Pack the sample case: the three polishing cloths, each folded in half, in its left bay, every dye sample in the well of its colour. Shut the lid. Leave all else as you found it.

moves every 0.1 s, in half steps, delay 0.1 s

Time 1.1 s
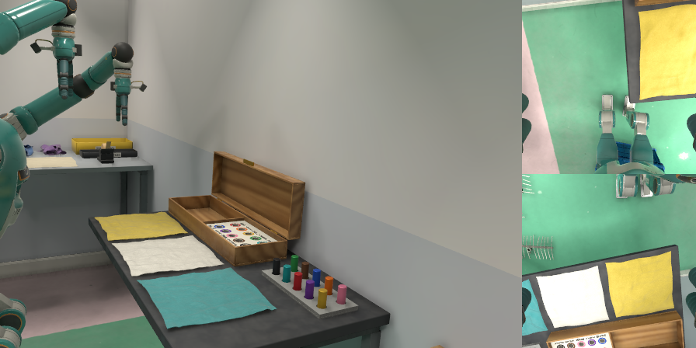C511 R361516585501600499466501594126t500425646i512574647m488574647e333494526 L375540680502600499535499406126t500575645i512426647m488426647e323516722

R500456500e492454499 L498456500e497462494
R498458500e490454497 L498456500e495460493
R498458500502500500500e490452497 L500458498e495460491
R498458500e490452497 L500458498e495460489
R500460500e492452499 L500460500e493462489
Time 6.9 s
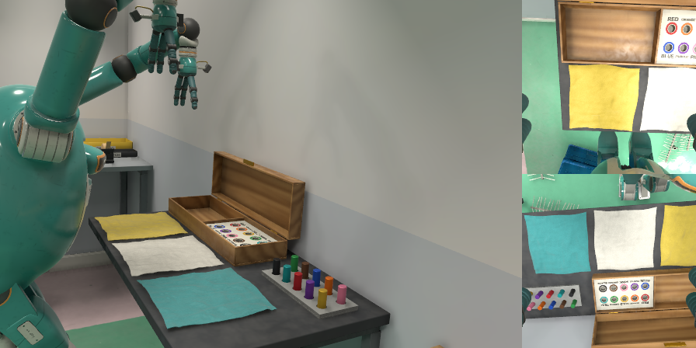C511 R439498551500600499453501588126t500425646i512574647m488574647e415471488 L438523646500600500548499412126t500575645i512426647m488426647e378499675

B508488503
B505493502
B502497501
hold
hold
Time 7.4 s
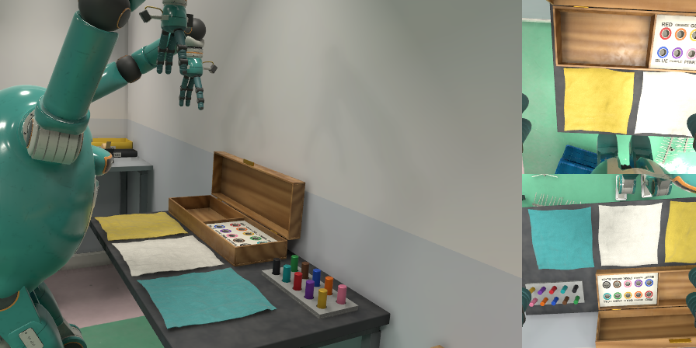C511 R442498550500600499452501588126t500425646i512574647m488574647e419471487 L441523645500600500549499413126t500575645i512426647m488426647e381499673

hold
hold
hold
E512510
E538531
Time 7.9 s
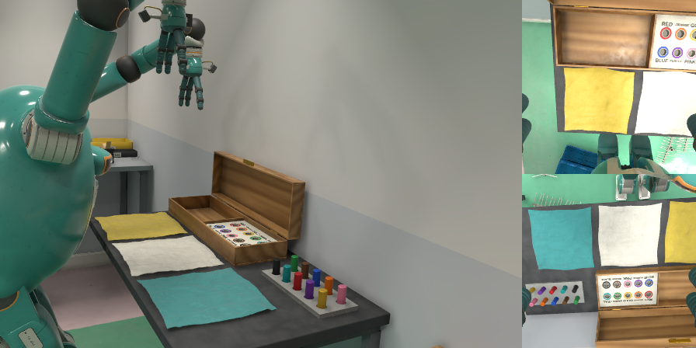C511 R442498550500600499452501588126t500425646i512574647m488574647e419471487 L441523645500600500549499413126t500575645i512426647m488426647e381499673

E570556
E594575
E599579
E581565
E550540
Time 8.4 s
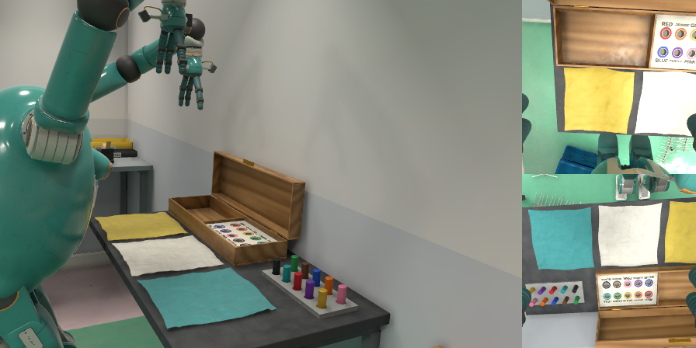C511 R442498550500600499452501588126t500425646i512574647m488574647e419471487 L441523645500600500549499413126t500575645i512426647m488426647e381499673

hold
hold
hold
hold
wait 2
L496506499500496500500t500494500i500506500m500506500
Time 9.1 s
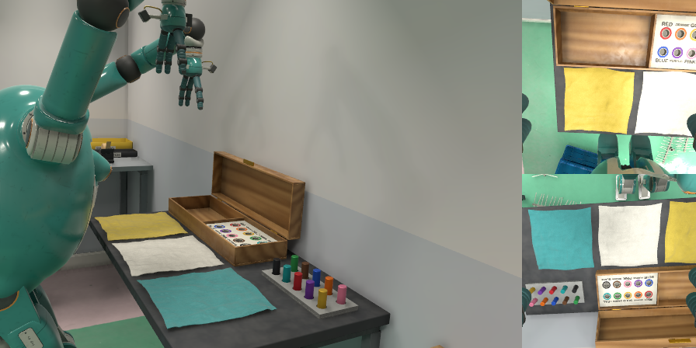C511 R442497550500600499452501588126t500425646i512574647m488574647e419471487 L441523645500600500549499413126t500575645i512426647m488426647e381499673

L492514501500492500500t500488500i500512500m500512500e484496511
L485526504500486500500t500488500i500512500m500512500e475492516
L478536503500480500500t500490500i500511500m500511500e466492522
L469546504500474500500t500493500i500511500m500511500e459488524
L465554506500470500500t500495500i500511500m500511500e455490526
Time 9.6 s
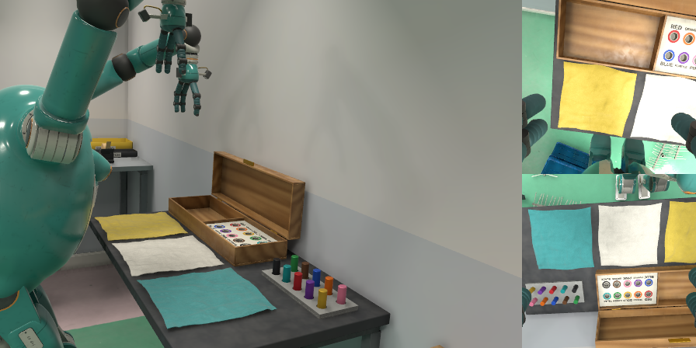C511 R442498550500600499452501588126t500425646i512574647m488574647e419471487 L436531646500600500562500421099t500559646i512443647m488443647e374497678

L465554506500468500500t500495500i500511500m500511500e457500528
L464554505499468502500t500494500i500511500m500511500e465510526
L465556504497470500500t500492500i500511500m500511500e466512525
L466560505500470500500t500491500i500511500m500511500e468518526
L465556506500468500500t500491500i500505500m500505500e472516521
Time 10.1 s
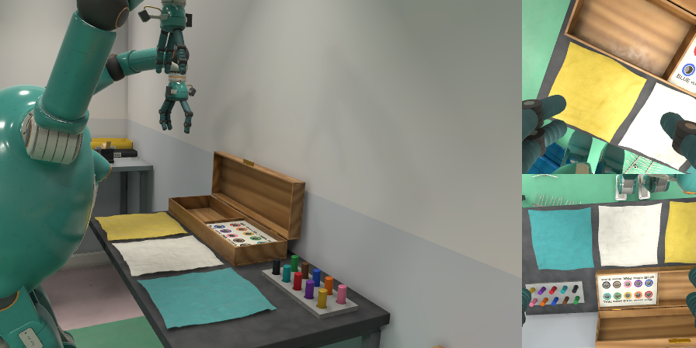C511 R442497550500600499452501588126t500425646i512574647m488574647e419471487 L427546647501600500582500442073t500549646i512460647m488460647e363499685

L465556506500468500500t500491500i500504500m500504500
L465554506500468500500t500492500
L465556506499468502500t500501499i500503499m500503499
L465556504499468502500t500492499i500509499m500509499
L465556506500468500500t500498500i500501500m500501500
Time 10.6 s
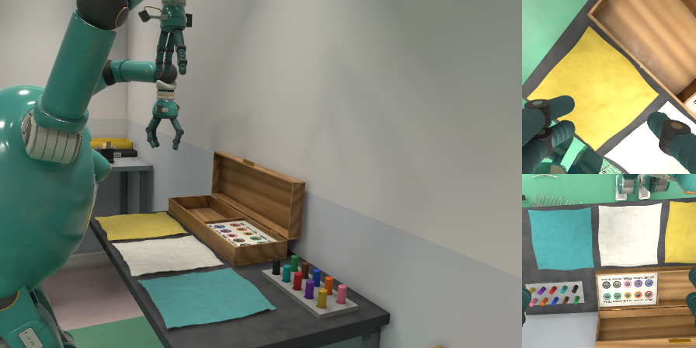C511 R442498550500600499452501588126t500425646i512574647m488574647e419471487 L417562648500600500595500470058t500541645i512466646m488466646e356504690

L465556506500468500500t500488498i500506499m500506499
L465554504500470500500t500499500i500496500m500496500
L465556504500470500500
L465556506500468500500
L465554506500468500500
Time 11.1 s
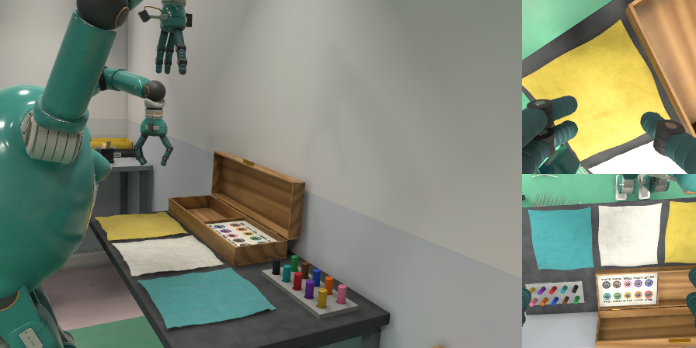C511 R442497550500600499452501588126t500425646i512574647m488574647e419471487 L408577650500600500600500499054t500536645i512465646m488465646e349509694

L465554506500468500500t500501500
L466556505500468500500
L465556504500468500500
L465556504500470500500
L466554505499470502500
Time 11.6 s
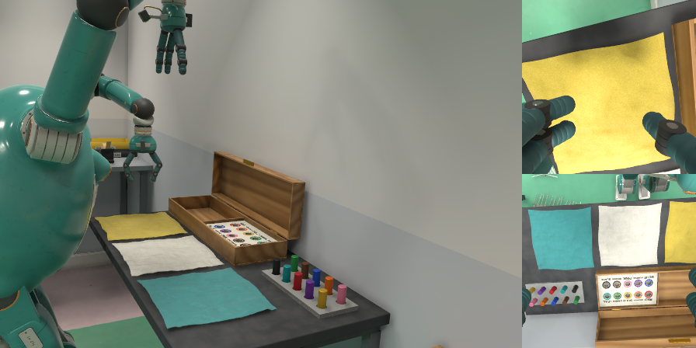C511 R442497550500600499452501588126t500425646i512574647m488574647e419471487 L398592651500600500596500528056t500537645i512464646m488464646e343515697

L471548506499472502500
L475540504500476500500
L483528502500484500500
L489518502500490500500
L494510501
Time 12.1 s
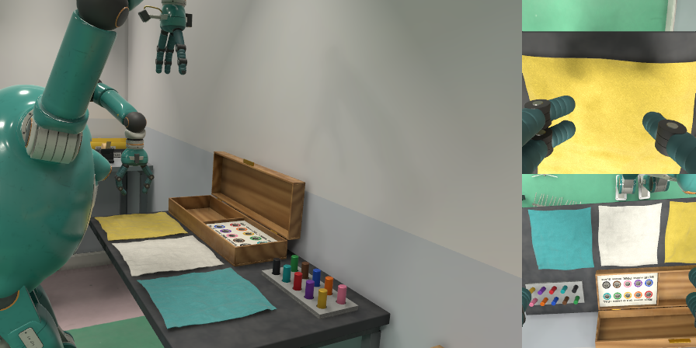C511 R442497550500600499452501588126t500425646i512574647m488574647e419471487 L392602652500600500589500546056t500537645i512464646m488464646e339519698

L497502500
hold
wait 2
R501500498
R505500494501502498500
R510502487
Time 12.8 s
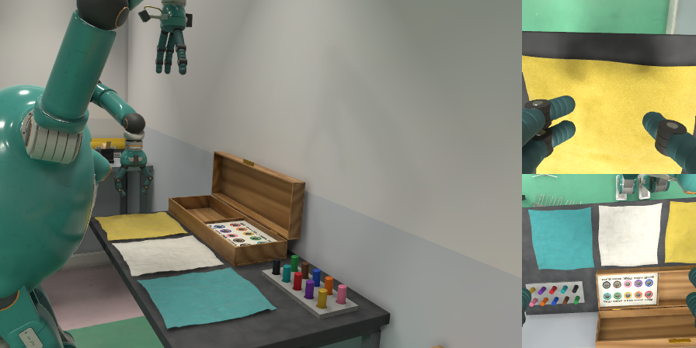C511 R442497549501600499453501588126t500425646i512574647m488574647e419471486 L392602652500600500589500547056t500537645i512464646m488464646e339519698

R514502481502502497500
R519504474505504496500e494508475
R524506468505506496500e490510470
R529508462505506496500e494514465
R532510457506504495500e496518459
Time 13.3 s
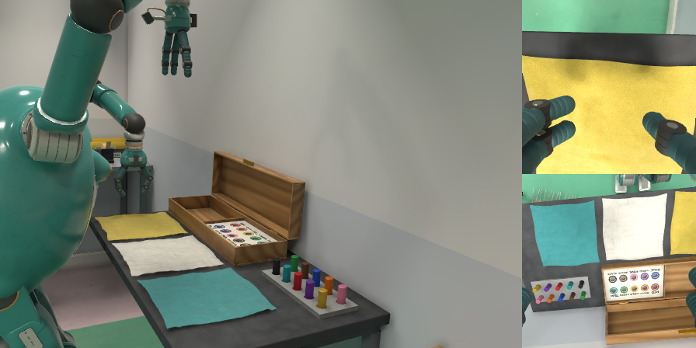C511 R448499542504600503456499590126t500425646i512574647m488574647e418474479 L392602652500600500589500546056t500537645i512464646m488464646e339519698

R535516454508504496500e496522455
R537524450508504496500e498528453
R540528447508504496500e499532452
R541536448510502497500e504538451
R539542452508500499500e506542452
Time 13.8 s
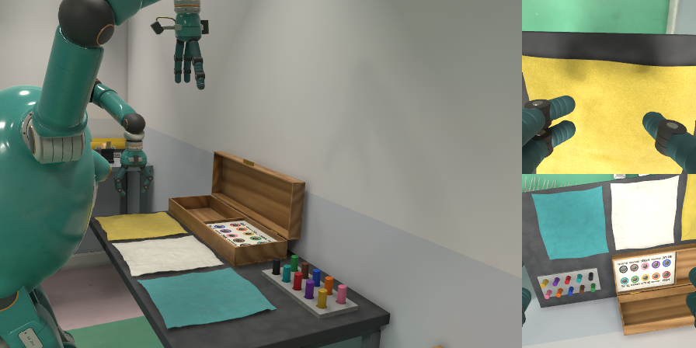C511 R458506529507599511459493591126t500425646i512574647m488574647e418482466 L392602652500600500589500546056t500537645i512464646m488464646e339519698

R540552457508498499500e511548456
R539560464509494502500e517554458
R538568473509490502500e523558462
R533574482508486503500e527558468
R530582497508482503500e532560477
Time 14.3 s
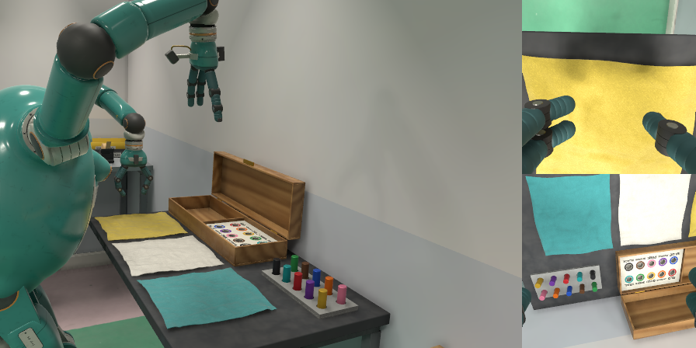C511 R468523520504598520452484587126t500425646i512574647m488574647e424497455 L392602652500600500589500546056t500537645i512464646m488464646e339519698

R523584512506480502500e538560486
R518588529504476501500e546562495 L500502500
R512584541504470501500e549558504
R503584552503466502500e554554515
R494580565503462500500e555550524
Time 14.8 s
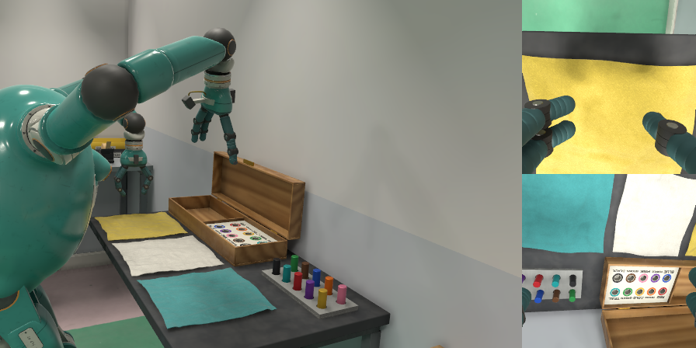C511 R472546529496597525433479571126t500425646i512574647m488574647e436513455 L392602652500600500589501546056t500537645i512464646m488464646e339519698

R486576572501458498500e554544531
R476572575501456498500e556536539 Le501494498
R468564579501456496500e552526547
R461556576498454493500e550518553
R456558572498452493500e548514559
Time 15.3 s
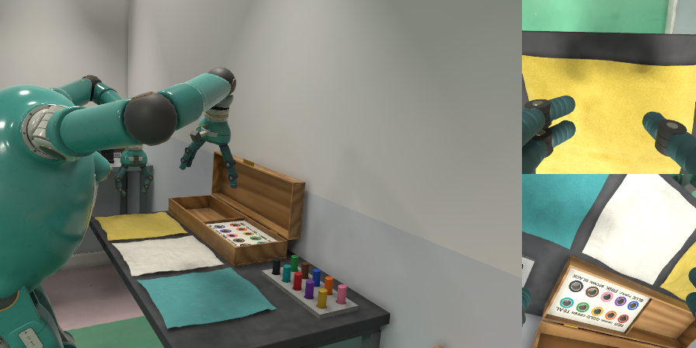C511 R465565549489597521409482537126t500425646i512574647m488574647e451522466 L392602652500600500589500546056t500537645i512464646m488464646e339519698

R454548568498454493500e543506560
R450544560496454492500e539500562
R449538552496456489500e532490561
R450536543496458489500e527488558
R454532535493460490500e524484555
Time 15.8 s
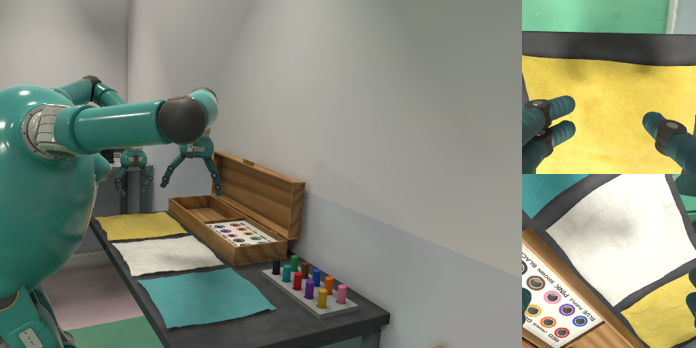C511 R452576564491599513400491496126t500425646i512574647m488574647e461521483 L392602652500600500589500546056t500537645i512464646m488464646e339519698

R457532528493462490500e519482554
R462524521494464491500e513478550
R466524515493468492500e511480546
R473520510493474492500e508482539
R478516506495478494500e505484534
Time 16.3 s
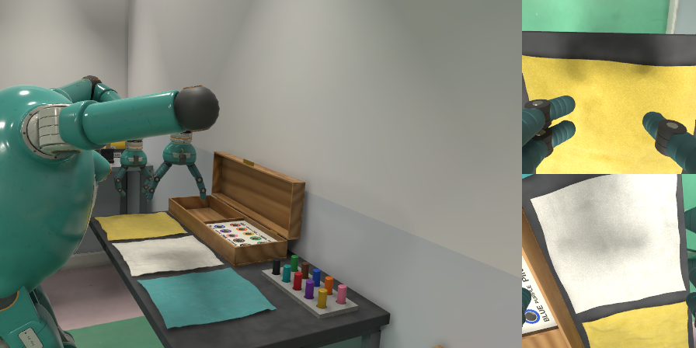C511 R442583570496600504406498466126t500425646i512574647m488574647e465516496 L392602652500600500589500546056t500537645i512464646m488464646e339519698

R482514504496480495500e502486527
R486510502496484495500e502488521
R489506502498488496500e500490517
R494506501498494499500e500494510
hold
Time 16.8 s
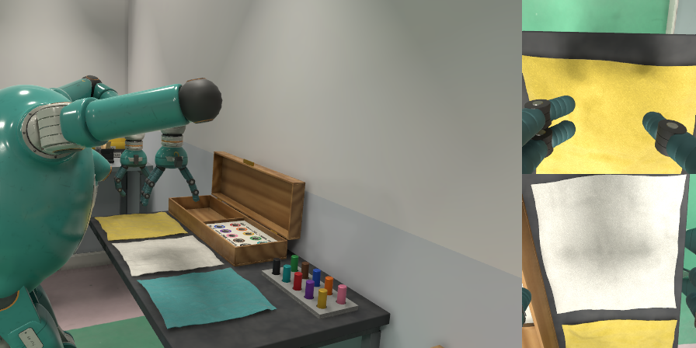C511 R439586570500600500411500453126t500425646i512574647m488574647e465513501 L392602652500600500589500546056t500537645i512464646m488464646e339518698

hold
R500498500500500500500
hold
Rt500501500i500499500m500499500
R498502503t500509500i500491500m500491500
R493504510t500512500i500488500m500488500
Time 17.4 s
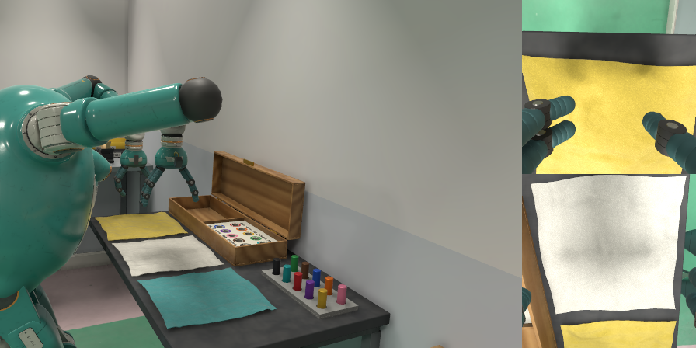C511 R439586570500600500412500453126t500426646i512573647m488573647e465513502 L392602652500600500589500546056t500537645i512464646m488464646e339519698

R488508519t500511500i500489500m500489500
R484510528t500508499i500490499m500490499
R477514538t500506500i500489500m500489500
R472516544t500506500i500489500m500489500
R470518550t500506500i500488500m500488500
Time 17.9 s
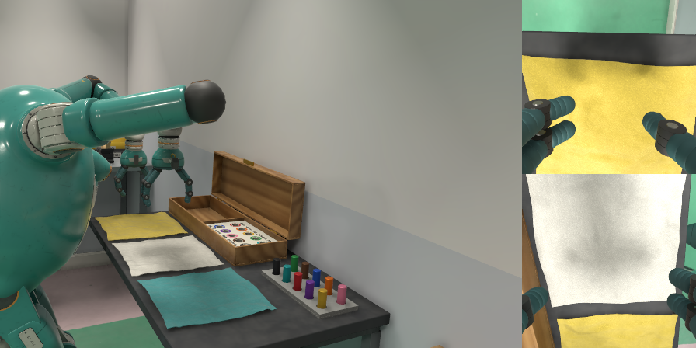C511 R434589577500600500412500453095t500442646i512554647m488554647e467516514 L392602652500600500589500546056t500537645i512464646m488464646e339519698

R470518550t500507500i500489500m500489500
R470518550t500508500i500489500m500489500
R470518550t500509500i500495500m500495500
R470520550t500509500i500495500m500495500e490506567
R470520550t500509500i500496500m500496500e488508566
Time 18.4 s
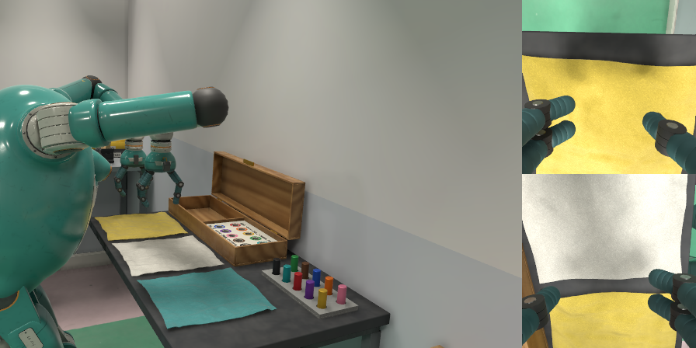C511 R426594591500600500412500453070t500453646i512540647m488540647e466519532 L392602652500600500589500546056t500537645i512464646m488464646e339519698

R470518550t500508500
R470518550t500502499i500495499m500495499
R469516552t500511498i500489498m500489498
R469518552t500504500i500497500m500497500
R471518546t500501501i500503501m500503501
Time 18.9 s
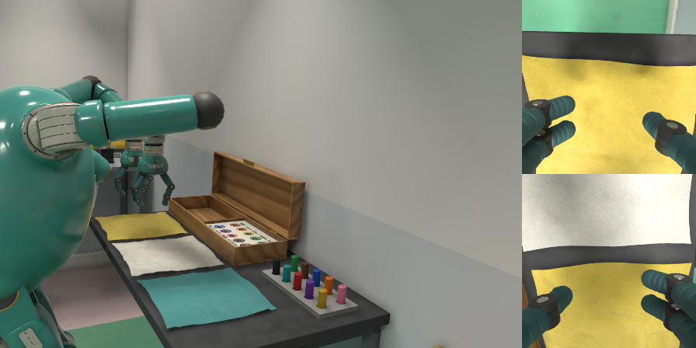C511 R418599605500600500412500453049t500465645i512531646m488531646e462523549 L392602652500600500589500546056t500537645i512464646m488464646e339519698

R477516538t500497501
R483512530i500504500m500504500
R487508520
R493504510
R499502504500500500500
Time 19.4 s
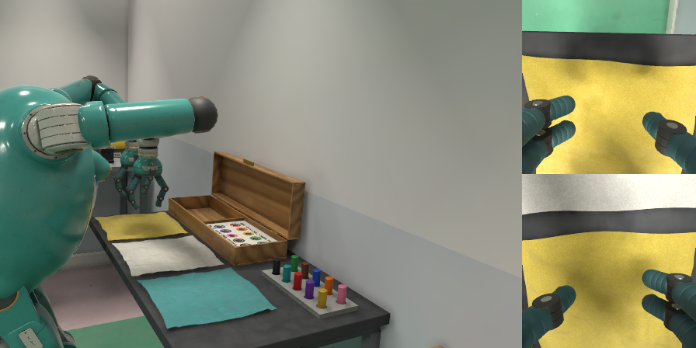C511 R413602613500600500412500453056t500463646i512536647m488536647e458526557 L392602652500600500589500546056t500537645i512464646m488464646e339519698

hold
R500500500
hold
R500502500 L500504500
R500508500 L500510500
R501520498 L500518500
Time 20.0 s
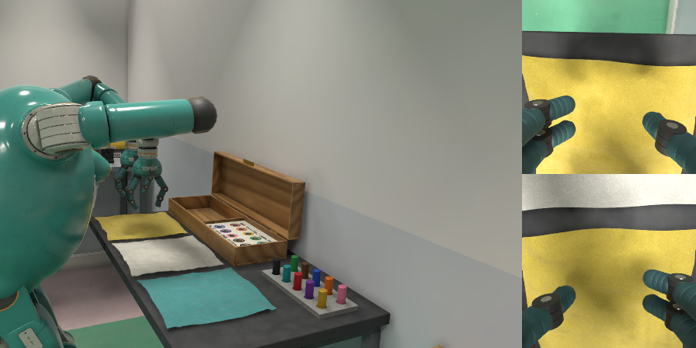C511 R413603614500600500412500453056t500463646i512536646m488536646e458526557 L392603652500600500589500546056t500537645i512464646m488464646e340519698

R501528498 L502528501
R501536498 L502536501
R500540500 L500540500
R501542498 L500540500
R501542498 L500542500
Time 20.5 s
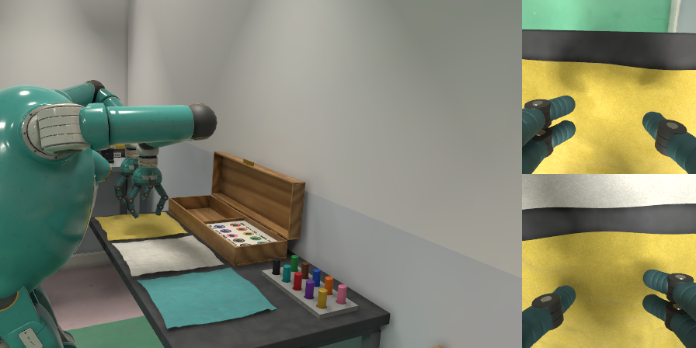C511 R413612613500600500412500453056t500463646i512536646m488536646e458532558 L392611652499600500589501546056t500537645i512464646m488464646e342525699

R501540498 L502540501e512516501
R500536500 L502536501e513514500
R500528500 L500528500
R501522498 L498522499
R500512500 L500510500
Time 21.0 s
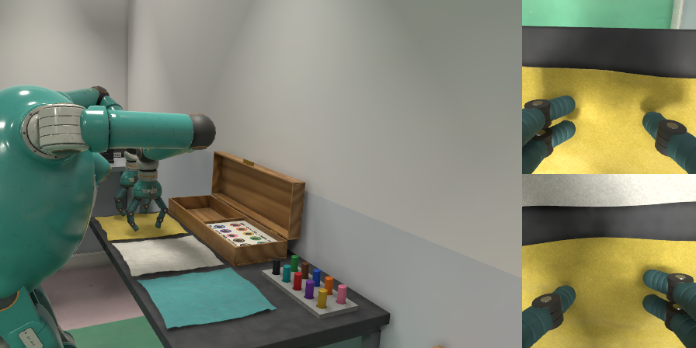C511 R413621613500600500412500453056t500463646i512536646m488536646e457538558 L392621653499600500589501546056t500537645i512464646m488464646e345529699

R500504500
hold
L500500500
hold
R500502500 L500502500
R500506500 L500506500
R500506500 L500506500
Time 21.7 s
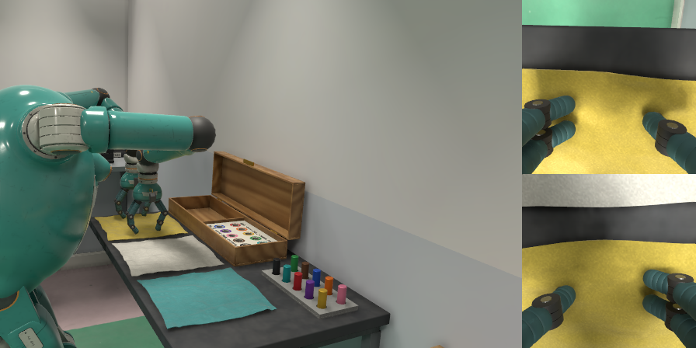C511 R413622613500600500412500453056t500463646i512536646m488536646e457538558 L392622653500600500589500546056t500537645i512464646m488464646e346530699

L500504500
hold
hold
R500502500
R500504500 L500502500
R500504500 L500504500
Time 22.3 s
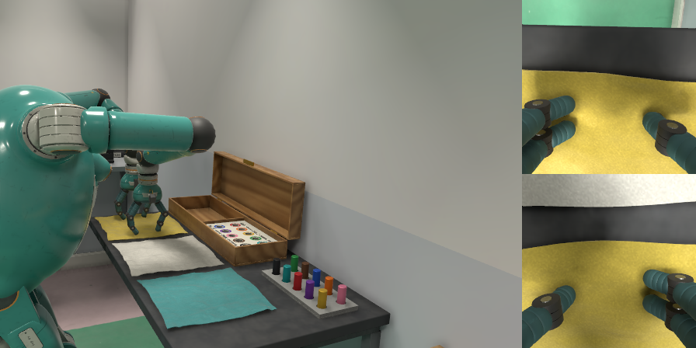C511 R413623613500600500412500453056t500463646i512536646m488536646e457539558 L392623653500600500589500546056t500537645i512464646m488464646e346530699

hold
hold
hold
R500504500 L500502500
R500506500 L500504500
L500504500
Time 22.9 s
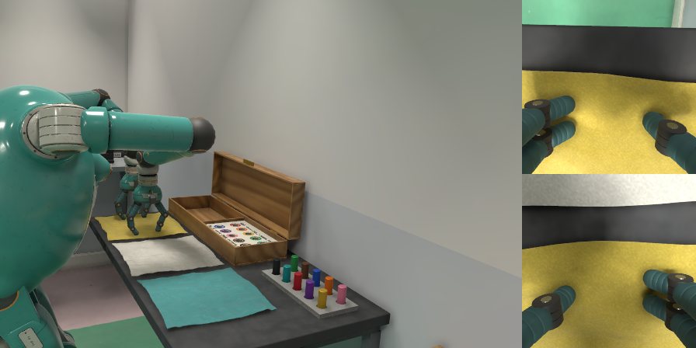C511 R413624613500600500412500453056t500463646i512536646m488536646e457539558 L392624653500600500589500546056t500537645i512464646m488464646e346530699

hold
hold
R500502500
R500506500499500502500 L500504500499498502500i500500501m500500501
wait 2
Rt500504500i500496500m500496500 Lt500496500i500504500m500504500
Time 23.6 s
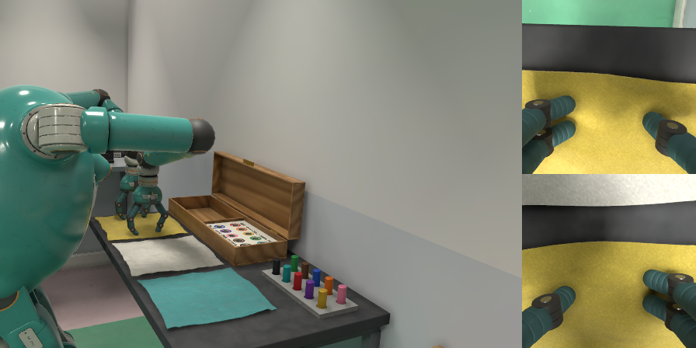C511 R413624613500600500412500453056t500463646i512536646m488536646e457540558 L392624653499600500588501547056t500537645i512465647m488464647e346530699

Rt500505500i500495500m500495500 Lt500495500i500505500m500505500
hold
Rt500505500i500495500m500495500 Lt500495500i500505500m500505500
Rt500505500i500495500m500495500 Lt500501500i500505500m500506500
Li500505500
Rt500501500i500495500m500495500 Li500505500m500506500
Ri500495500m500495500 Li500505500m500506500
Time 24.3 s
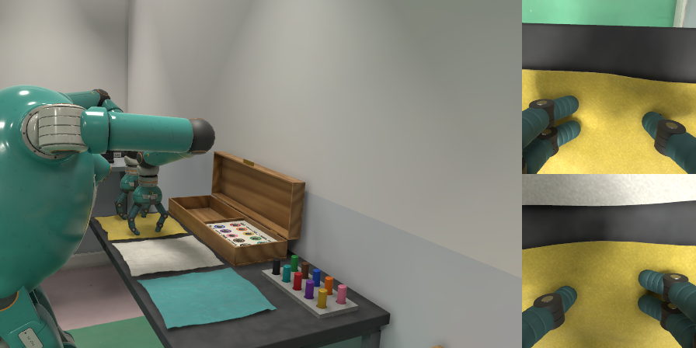C511 R413624613500600500412500453050t500464646i512531646m488532647e457540558 L392624653499600500588501547052t500537645i512468647m488469647e346530699

Ri500495500m500495500 Li500506500
Ri500495500m500495500 Lm500506499
Rt500501500i500495500m500495500 Li500506499m500507499
Ri500495500m500494500 Li500502499
Ri500495500 Lm500505500
Ri500494500m500494500 Li500501500m500505500
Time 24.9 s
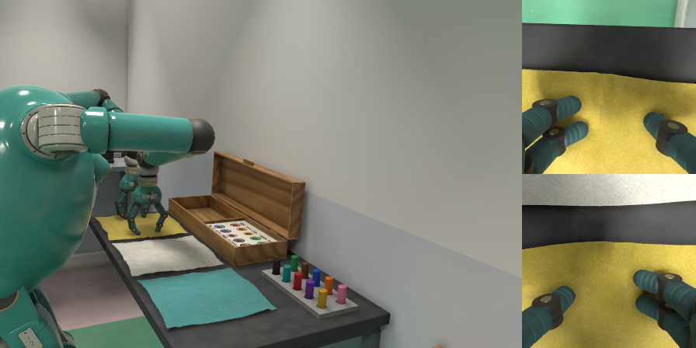C511 R413624613499600500412499453049t500463646i512528647m488530647e457540558 L392624653499600500588501547047t500537645i512469647m488476646e346531699

Rm500499499 Lt500501500i500501500m500505500
Ri500494499 Lm500505500
Rt500506499m500494499 Lm500506500
Rt500516496i500487496m500487497 Lt500495500i500503500m500504499
Rt500525492i500480493m500481494 Lt500485497i500511497m500511496
Rt500525492i500477493m500481494 Lt500475494i500518495m500519493
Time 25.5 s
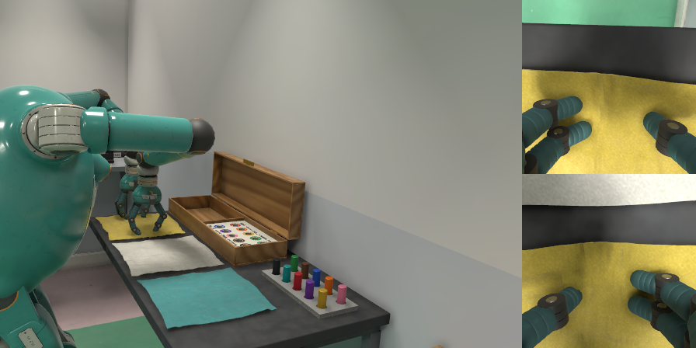C511 R413625613499600499412499453023t500477642i512518644m488517644e457540558 L392624653499600500588501547040t500534645i512473646m488481646e346531699

Rt500518494i500482495m500485495 Lt500474492i500520494m500520493
Rt500511497i500488497m500488497 Lt500480494i500516496m500516495
Rt500508498i500490498m500490498 L500500500t500487496i500512497m500512497
Rt500510497i500489497m500489497 Lt500510507i500492505m500491506
Rt500511496i500488496m500488496 Lt500514507i500494506m500489506
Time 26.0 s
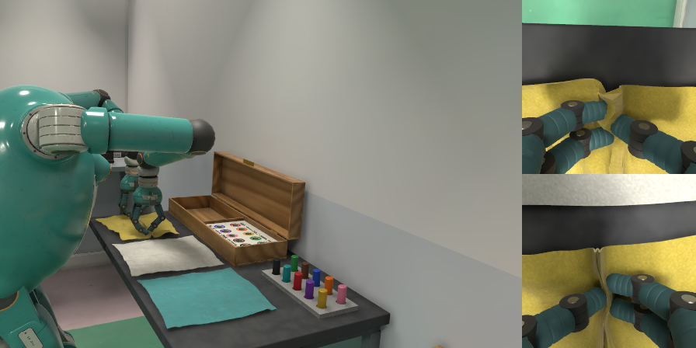C511 R413625613499600500412499453000t500489640i512505643m488507643e457540558 L392624653499600500588501547000t500510640i512493642m488498642e346531699

Rt500513495i500488495m500488496 Li500495505m500489504
Ri500487494m500487495 Lt500507502i500501502
Rt500514494 Li500503501
Ri500486494m500486495 Li500503501
Rt500515493m500486494 Li500504501
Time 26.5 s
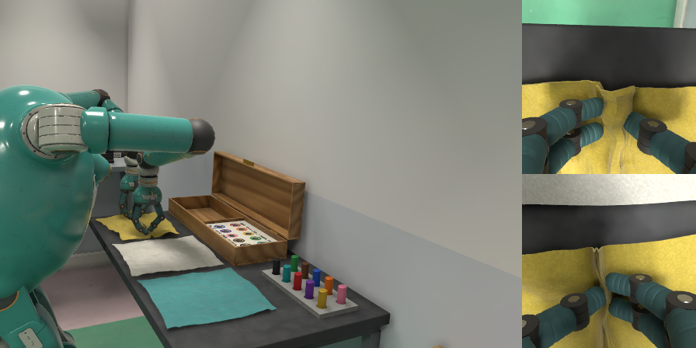C511 R413624613499600500412499453000t500489642i512504644m488506644e457540558 L392624653499600500588501547015t500521645i512490647m488487646e346531699

Li500504500
Rt500516493i500486493m500486494 Lt500494499i500505498m500504499
Lt500484494i500511494m500512495
Ri500485493 Lt500476490i500518491m500518492
Rm500485493 Lt500480491i500516493m500516493
Rt500516492
